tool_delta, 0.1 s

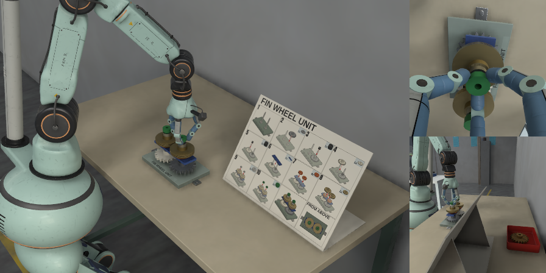R -64 896 1408, -1 100 0, -97 -1 -26, 24, tips 0 -19 146, 17 9 146, -18 10 146. Base. Camera 1883, 0 54 84, 100 -1 0

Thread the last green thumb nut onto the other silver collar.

R499501501500500496485t500506498i493496497m506496497 B500500500
